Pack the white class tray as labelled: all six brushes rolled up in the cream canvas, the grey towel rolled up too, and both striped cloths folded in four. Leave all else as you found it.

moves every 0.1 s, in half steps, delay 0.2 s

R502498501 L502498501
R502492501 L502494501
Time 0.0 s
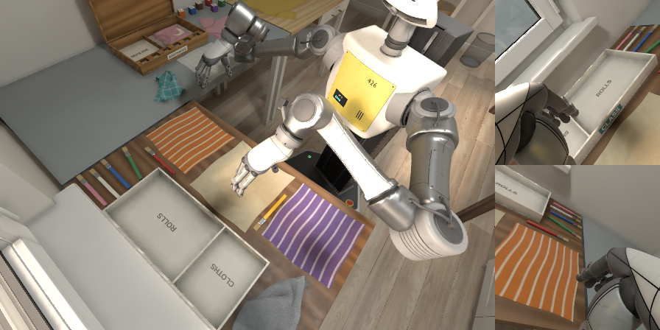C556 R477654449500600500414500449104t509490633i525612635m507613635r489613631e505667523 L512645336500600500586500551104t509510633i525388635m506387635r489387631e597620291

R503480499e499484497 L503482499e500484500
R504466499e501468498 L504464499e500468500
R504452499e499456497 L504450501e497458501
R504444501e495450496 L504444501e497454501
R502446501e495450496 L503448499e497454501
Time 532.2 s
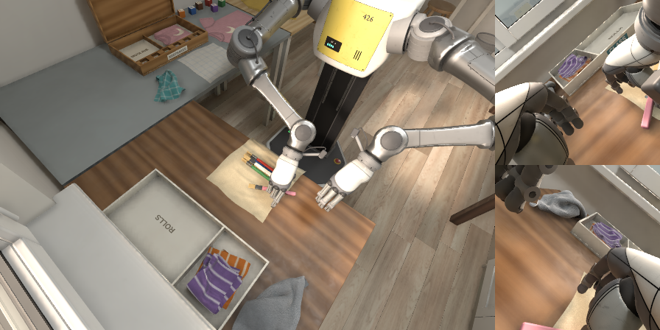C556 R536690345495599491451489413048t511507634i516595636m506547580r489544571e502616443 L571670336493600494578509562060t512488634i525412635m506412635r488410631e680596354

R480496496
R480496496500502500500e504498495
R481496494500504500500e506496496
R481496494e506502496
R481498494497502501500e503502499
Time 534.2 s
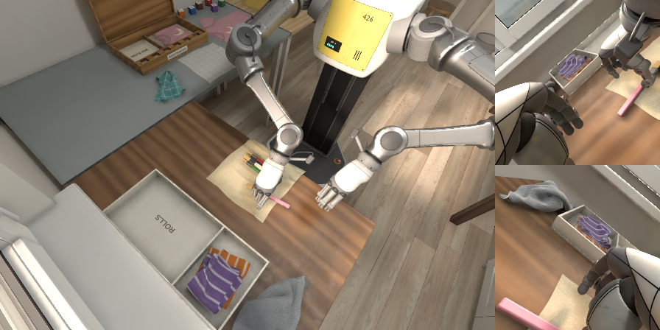C556 R524689342495600493447491416038t513514628i516589630m506547580r489544571e500614444 L571670336493600494578509562060t512488634i525412635m506412635r488410631e680596354

R501498509503498499500t501501498i500498497m500500501r500499500
R501498509503498499500t501502495i500498495m500500501r500500501
R501498511t501502495i500498495r500500501
R501498511503500499500t500501497i500496497
R501500511503500497500t500502499i500496499
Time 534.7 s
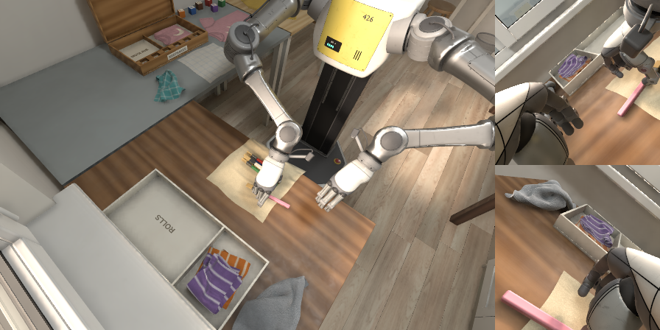C556 R525689344497600495448494415031t514518624i516584625m506547580r489543571e499614445 L571670336493600494578509562060t512488634i525412635m506412635r488410631e680596354

R503502511503498497500t501505500i501496500
R503502511503498499500t502509500i501495500
R501502511504500499500t502509500i501495500
R501502509505500497500t500504500i500495500
R502502507t500503500i500495500
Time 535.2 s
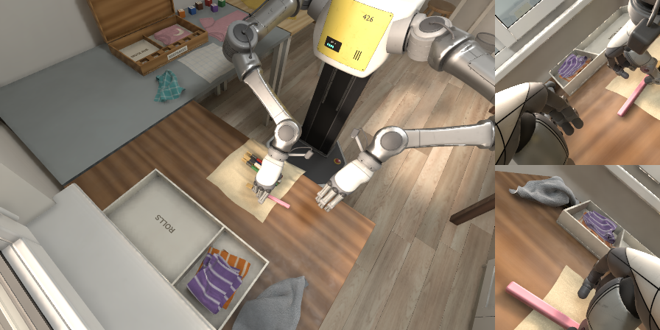C556 R525690346498600497449497414020t516525622i517577624m506547580r489544571e498613446 L571670336493600494578509562060t512488634i525412635m506412635r488410631e680596354

R501504509t500501500i500499500
R500504506501500498500t500505499i500496499m500500498r500500498
R499504504t500502500i500497500m500500501r500499500
R501504504t500501500i500498500m500500501r500500501
R501504504t500504500i501496499m500500499r500500499
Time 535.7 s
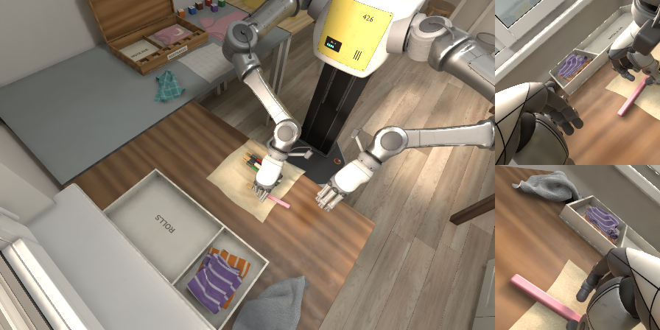C556 R526691347500600499449500414012t516531622i518571623m507547579r489544570e498614446 L571670336493600494578509562060t512488634i525412635m506412635r488410631e680596354

R501506503t500501500i500499500m500501500r500501500
R499506502t500503499i500496499m500500499r500500499
R499506502t500499500i500501500m500500501r500500501e506500496
R501506504i500501500m500500501
R501504504
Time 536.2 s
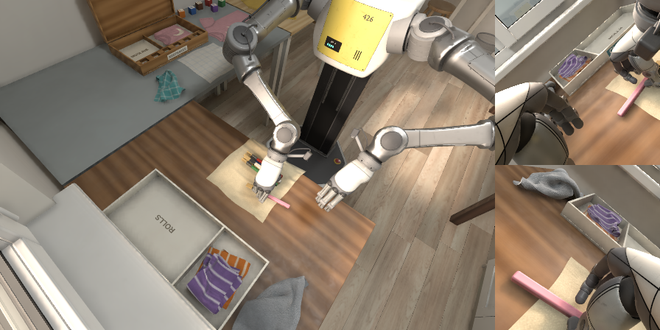C556 R526693347500600500449500414008t517534622i518568623m507547579r489544570e498615446 L571670336493600494578509562060t512488634i525412635m506412635r488410631e681596354

hold
R499498502
hold
Rt500501500i500499500
Rt500504500i500496500
hold
Rt500504500i500496500
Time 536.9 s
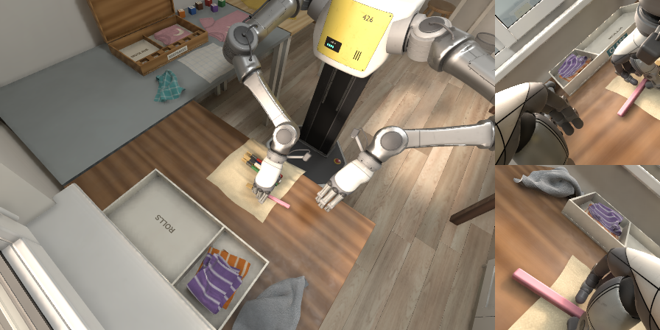C556 R526694347500600500449500414008t517534622i518568623m507547580r489543571e498615446 L571670336493600494578509562060t512488634i525412635m506412635r488410631e681596354

Rt501504500i501496500
Rt501504500i501495500
Rt500499500i500498500
Rt500502499i500498498
Rt500505498i500495497m500500497r500500497
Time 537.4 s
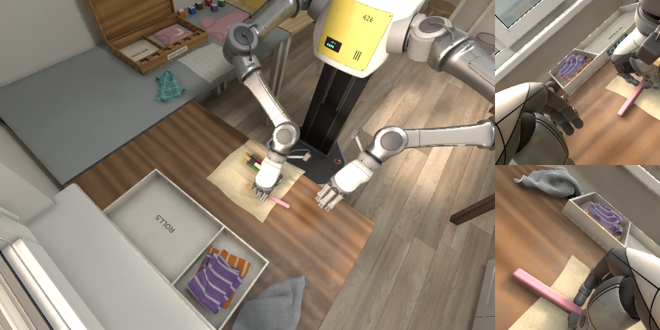C556 R526694347500600500449500414002t518538622i519564624m507547580r489543571e498615446 L571670336493600494578509562060t512488634i525412635m506412635r488410631e681596354

Rt501506498i501495498
Rm500500496r500500497
Rm500500497r500500497
Rt500505499m500500497r500500497
Rm500500497r500500497
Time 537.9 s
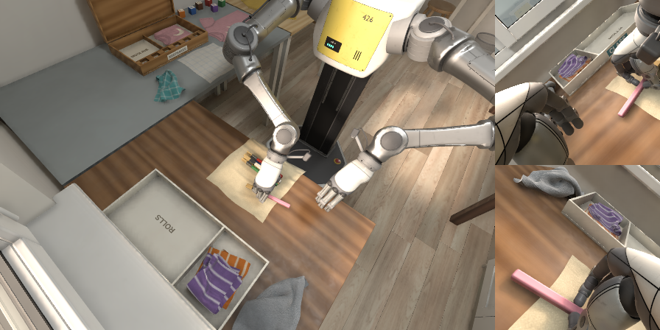C556 R526694347500600500449500414001t518538622i519563623m507547575r489544567e498615446 L571670336493600494578509562060t512488634i525412635m506412635r488410631e681596354

Rt500505499m500500497r500501497
hold
R499490504t500505498m500500497r500501497
R499482504
R501480504500502500500m500500497r500501498
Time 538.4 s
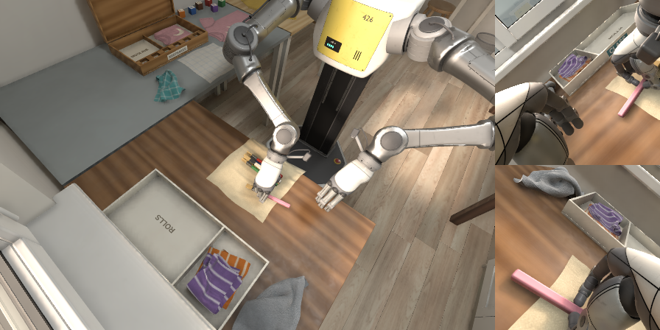C556 R526694348500600500449500414001t518539622i519564623m507547571r489545563e498615446 L571670336493600494578509562060t512488634i525412635m506412635r488410631e681596354

R501480504
R498480506502506501500m500501498r500502499
R497480510502508501500
R498480514500510500500
R497480516500512500500
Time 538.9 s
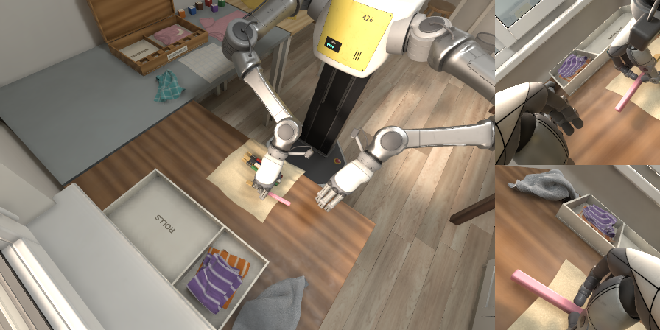C556 R525689348500600500446500416001t518539622i519564623m507548568r489547560e498612446 L571670336493600494578509562060t512488634i525412635m506412635r488410631e681596354

R498486512500508500500
hold
hold
hold
R496494526500504500500
R491492548500508500500
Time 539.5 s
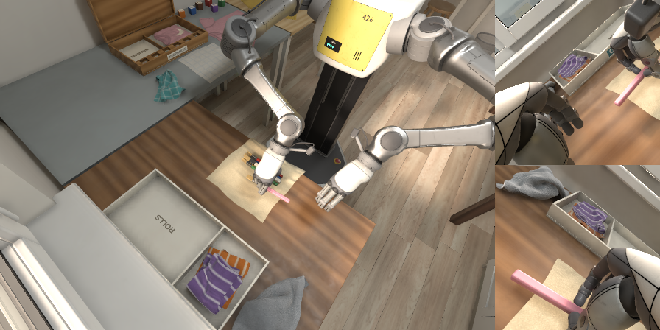C556 R525687350500600500441500419001t518539622i519564623m507548567r489547560e497611446 L571670336493600494578509562060t512488634i525412635m506412635r488410631e681596354

R490492556500508500500e473492525
R491492554500506500500e472488527
R492494550500504500500
R493498548500504500500
R493500546500504500500
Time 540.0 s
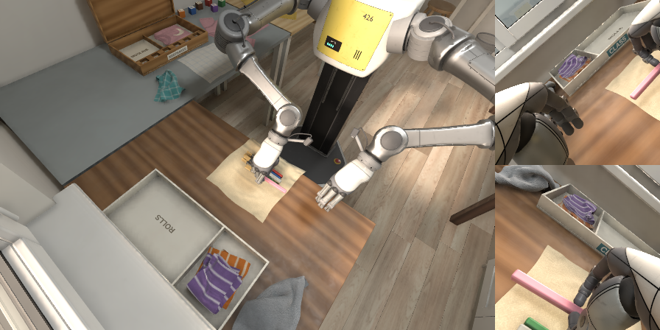C556 R523685362500600500436499423001t518539622i519564623m507548567r489547560e489608454 L571670336493600494578509562060t512488634i525412635m506412635r488410631e681596354

R495502547503504499500
R496502545502504501500
R499506542
R497508535500502500500
R498508525501502498500
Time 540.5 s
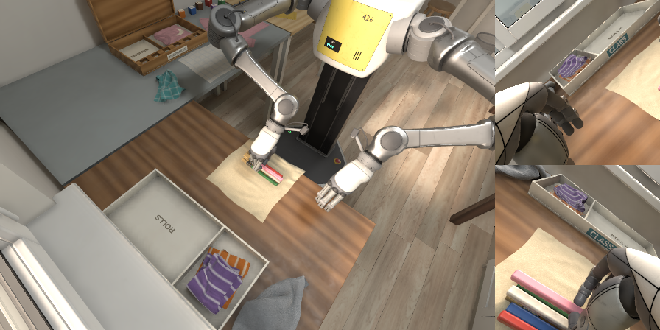C556 R522686374499600500434499425001t518539622i519564623m507548567r489547560e483609461 L571670336493600494578509562060t512488634i525412635m506412635r488410631e681596354

R500508515
R499510508e503504497
R501512504e503502497
R501510504
hold
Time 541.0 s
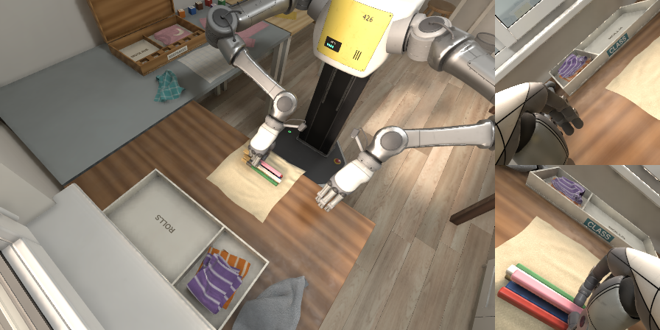C556 R521689378500600500433500426001t518539622i519564623m507548567r489547560e482611462 L571670336493600494578509562060t512488634i525412635m506412635r488410631e681596354

R499500502
R499500502
hold
hold
hold
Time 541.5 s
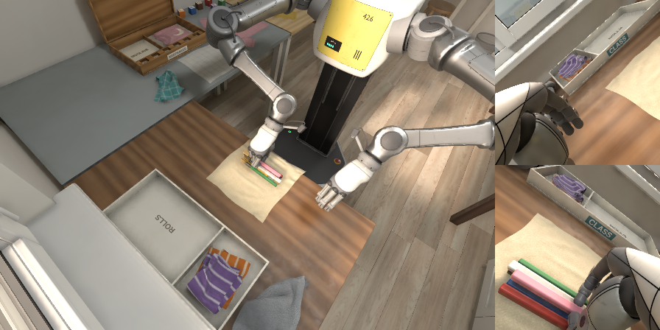C556 R521690378500600500433500426001t518539622i519564623m507548567r489547560e482611462 L571670336493600494578509562060t512488634i525412635m506412635r488410631e680596354

hold
R499498502
hold
hold
R499498502t501504499i500496498
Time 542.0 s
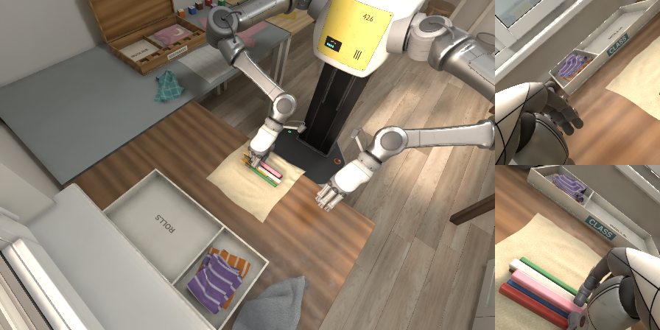C556 R521690378500600500433500426001t518539622i519564623m507548567r489547560e482611462 L571670336493600494578509562060t512488634i525412635m506412635r488410631e680596354

Rt500501500i500499500
Rt500499500i500501500
hold
Rt500499500i500501500
Ri500501500
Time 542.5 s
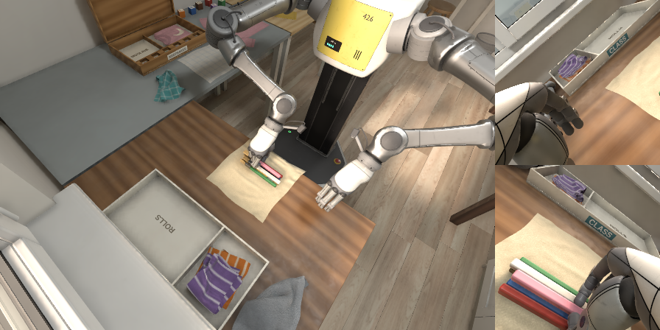C556 R521690378500600500433500426003t517537622i519564623m507548567r489547560e482611462 L571670336493600494578509562060t512488634i525412635m506412635r488410631e680596354

Rt500497500i500503500
Ri500504500
Rm500500501
hold
hold
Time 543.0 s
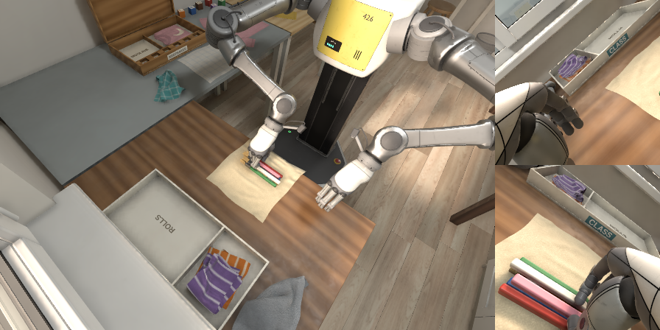C556 R521690378500600500433500426007t517535622i519568623m507548567r489547560e482611462 L571670336493600494578509562060t512488634i525412635m506412635r488410631e680596354

hold
R499490504
R499482504i499501501
R501478504500498500500m500499502r500499502
R500476506i500499500m500499506r500497506
R498476514496498501500t500499500m500500506r500497507
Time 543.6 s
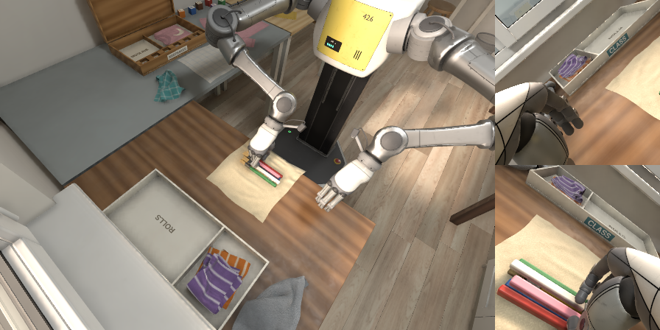C556 R521688378500600500433500426008t517534622i518569624m507548568r489547560e482610463 L571670336493600494578509562060t512488634i525412635m506412635r488410631e680596354

R495478523491496503500i500499500m500500507r500498507
R490480537486494504500m500500506r500499505
R488480544484494505500m500500502r500500503
R492488531489498503500m500500502e482500530
R498496512m500500502r500500501
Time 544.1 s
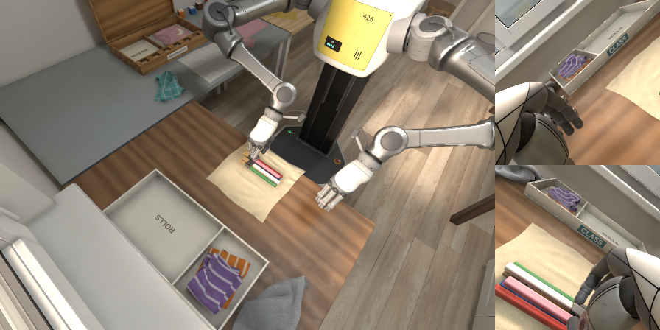C556 R520682384498600492436492423008t517533622i518568624m507547578r489543570e476609471 L571670336493600494578509562060t512488634i525412635m506412635r488410631e680596354

hold
hold
hold
Rt499497503i500505504m499500504r500500501
Rt497485510i499518511m499504522r500498514
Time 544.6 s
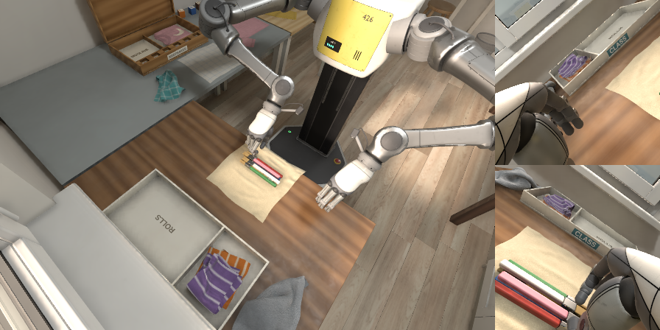C556 R519681386497599489436490424008t517533622i518568624m507547580r489543571e475608472 L571670336493600494578509562060t512488634i525412635m506412635r488410631e681596354

Rt494469512i502532511m498526545r498511541
Rt494465507i504534505m497550546r497542556
Rt495473501i505520501m501558529r499568541
Rt498486498i505507500m502539509r500557516
Rt499494499i503504499m502519501r502528500
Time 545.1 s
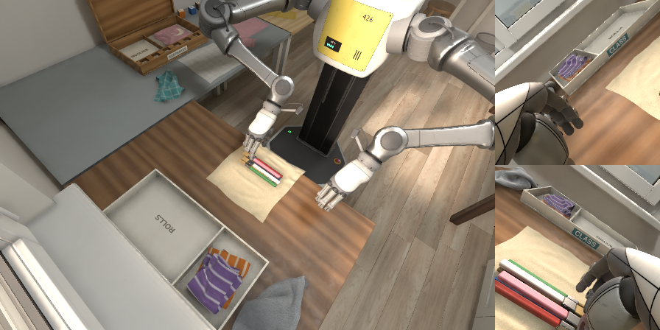C556 R519681386497599489436490424079t510499635i521606636m504584632r487568626e475608472 L571670336493600494578509562060t512488634i525412635m506412635r488410631e681596354

Rr501509499
R500498506498500499500t500501501i501501500m501500500r501501499 L499498508t500501500i500498500m500498500r500499500
R503498518491498501500t500504501m500498500 L490500532500498506500
R505500531486498504500t500501500i500502499m500499499 L480504561498496512500i500498500m500498500r500498500
R505500537484500503500i500501500m500501500r500498500 L477508572497494516500t500502500i500498500
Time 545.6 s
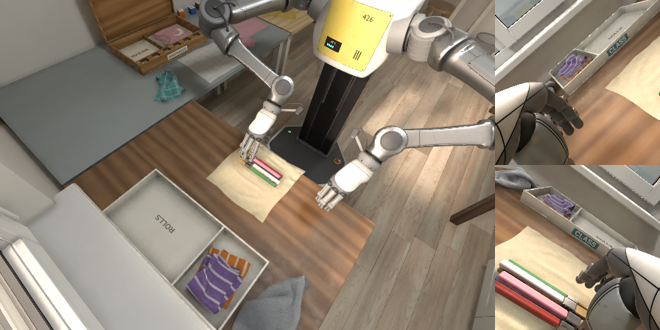C556 R519681387497599487437489424104t509491633i525610636m507612636r488611631e475609474 L571670337492600494578509562061t512488634i525411635m506411635r488410631e680598354

R503502537484500503500t500505501i500498501m500498500r500497500 L477510570497494516500m500498500r500498500e480546496
R504502533484498505500t500499500i500498500 L478512567497496516500t500502500i500498500m500498500r500498500
R507504532484498505500t500502500i500496500m500495500r500497500 L478514567497496516500t500502500i500498500m500498500
R507506530486498504500i500500499m500496500 L480518563495496515500t500502500i500498500m500498500r500498500
R506502527486498504500t500502499m500495500r500497500 L479516558495496515500t500502500i500498500m500498500
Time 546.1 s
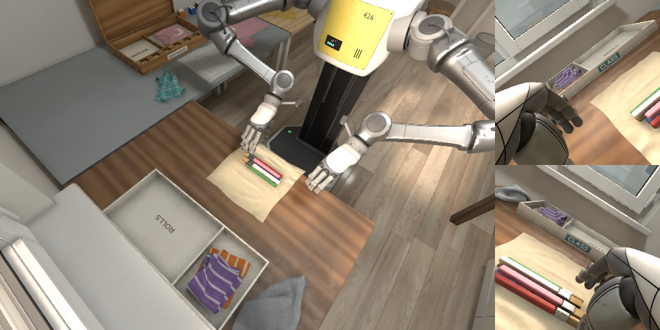C556 R520681395493596473438475425098t509494634i525606637m506609635r489608631e472616482 L564673355479597491573522565066t512490634i525408635m507408635r488407631e677611353

R508502526486498506500t501504500m500497500e498522514 L482518557496496513500t500502500m500498500r500498500e470562503
R511504525486498506500t501505500i501503498m500497500r500497500e499522510 L482520555496496513500t500502500i500498500m500498500r500498500e467560504
R512506523488498505500t500502500m500499500e501524509 L483520551493496515500e470564509
R510508520488498505500t500507501i500505499m500498500r500498500e503526509 L484522549493496515500t500502500i500498500m500498500r500498500e472566514
R512514521487498506500t500501500i500509498r500498500e506530508 L485524546493496515500
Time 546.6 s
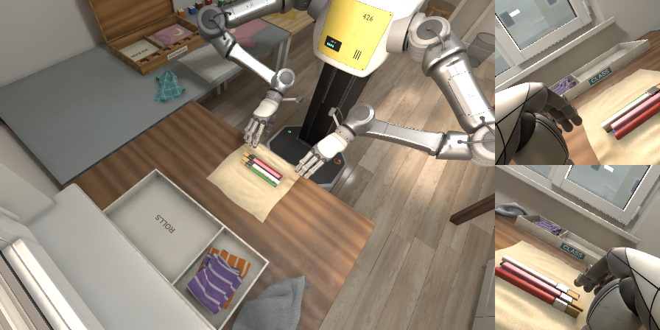C556 R522682401490591460441462429087t510499634i525602638m506603635r489604631e471622486 L558677370466593486566535567071t511493634i525405635m507405635r488405631e670628355

R511516518487498506500t500503500i500505498m500496500r500497500 L486526544493498515500t500502500i500498500r500498500
R511520518488498505500i500497499m500497500 L486528544491498514500i500499500m500499500
R510520516488500505500t500502500i500492500m500497500r500497500 L486532542491496514500t500502500i500499500m500499500
R510524516489500507500t500499500i500493500m500499500 L488532538491496514500i500499500m500499500
R510522514489498507500t500507500i500500501m500497500 L490530532492498512500e482548524
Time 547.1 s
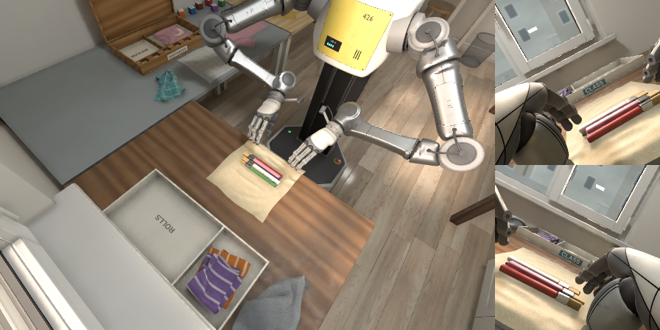C556 R525686405486585450445451433083t511503634i525605636m506599635r489600631e473631489 L554684381454586478558548566075t511495634i525403635m507403635r488402631e663647361

R508514509t500501500i500501500m500499500 L495520522496500507500e487524513
Ri500499499
Ri500500499
Ri500498500
Rt500504500m500499500
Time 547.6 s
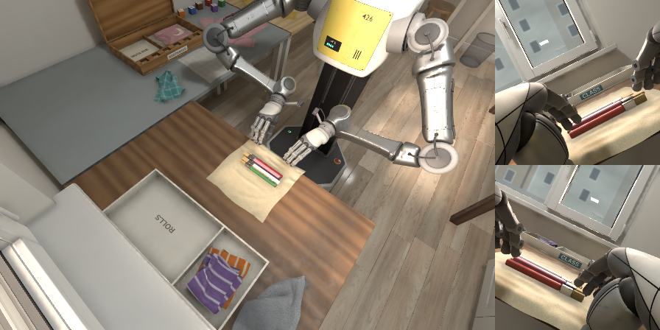C556 R526690407483582445447445435079t511504634i525601636m506597635r489599631e475636489 L552690387449582473553555564077t511496634i525402635m507403635r488402631e661653364

Rt500511500i500494501m500497500
Rt500499500i500499500m500501500
Ri500499499 L502498501
hold
hold
R500498500
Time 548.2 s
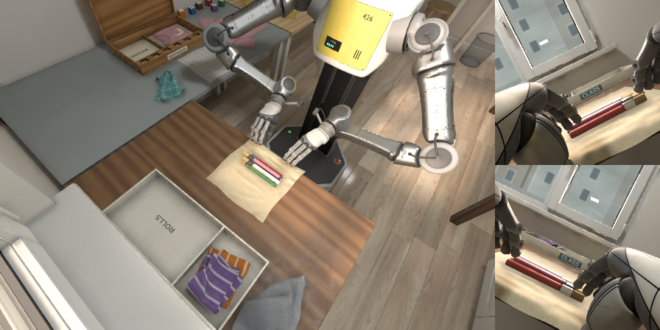C556 R526690407483582445447445435076t511505634i525597636m506598635r489599631e475636489 L552690386449582473554555564077t511496634i525402635m507403635r488402631e661653364

hold
R502502501t500501500i500499500m500499500r500499500 L500504500t500502500
R501512503t500505500i500496500m500498500e503504497 L500512500499500502500t500497500i500503500m500502500
R499518502497500501500t500502500i500499500r500498500e503506497 L500516500t500501500i500501500m500501500r500501500
R500518500t500504500i500497500m500498500 L500518500497500501500
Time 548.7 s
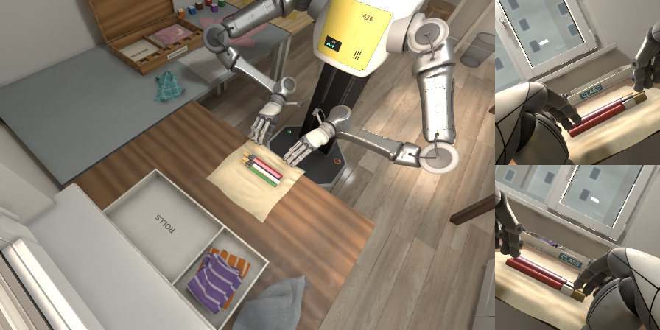C556 R526691407483582445447445435074t511506634i525596635m506597635r489598631e475636489 L552691386448581473553555564077t511496634i525403635m507403635r488402631e662654365

R500514500497500501500t500499500i500499500r500498500 L499516502497500501500t500496500i500503500m500502500r500503500
R498510499t500502500i500497500r500498500 L500512500497500501500t500501500i500501500m500501500
R499508497497500503500t500508500i500494500m500497500r500496500 L499508497497500503500t500498500i500504500m500504500r500504500
R497506495494500506500t500502500i500499500 L495504496494500506500t500498500
R494504494491500508500t500502500i500498500m500495500r500495500 L494504494491500508500t501494500i500505500m500505500r500505500
